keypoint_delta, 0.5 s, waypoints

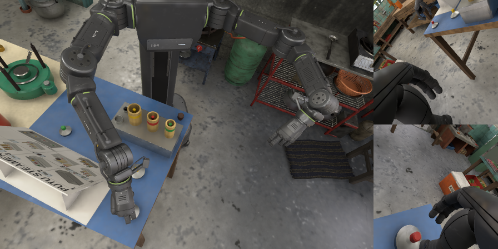R -80 721 124, 0 100 0, 22 0 -98, 33, tips 12 17 105, 20 62 105, 5 62 105, -8 33 56, -18 33 50. L 425 653 367, 0 100 0, 80 0 61, 32, tips 13 -17 105, 20 -62 105, 5 -62 105, -8 -34 56, -18 -33 50. Base. Camera 805, 12 84 52, 99 -14 0

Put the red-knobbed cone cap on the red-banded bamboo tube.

R500543499502500489496499512t500506500i500494500m500494500r500501500l501500500 L500500500496500497503500503t500500500i500500500m500500500r500500500l500500500
